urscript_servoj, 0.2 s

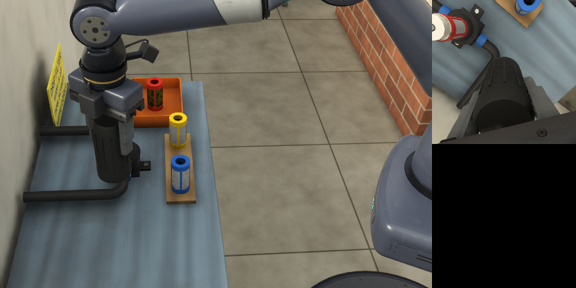R joints -26 56 44 0 80 -57, 612 268 991, 1 0 -100, -99 13 -1, 54. Torso joints 517. Camera 213 832 1569, 27 -71 -65, -92 -39 4
servoj([-0.4503, 0.9729, 0.7701, 0.0005, 1.3901, -0.9936])
rq_move(131)
set_torso([0.517])

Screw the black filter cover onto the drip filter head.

servoj([-0.3978, 0.9506, 0.7010, -0.0012, 1.4846, -1.5406])
rq_move(154)
